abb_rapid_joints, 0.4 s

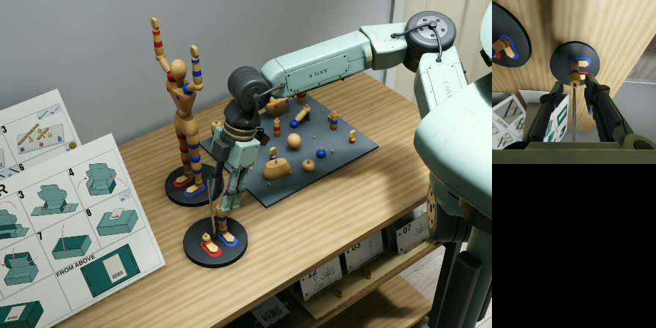R joints 40 108 -88 116 -67 66 159, 633 227 123, -1 33 -94, -100 -8 -1, 38. Torso joints 604. Base. Camera -206 700 1058, 63 -40 -66, -57 -82 -5
MoveAbsJ [39.9,107.6,-88.2,115.6,-67.0,65.6,158.9], vmax, fine, tool0;
g_MoveTo 37.6;
Set_torso [603.6];
Set_base [0.0,0.0,0.0];

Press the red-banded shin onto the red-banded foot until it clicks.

MoveAbsJ [50.8,101.8,-83.1,110.9,-62.0,70.4,144.8], vmax, fine, tool0;
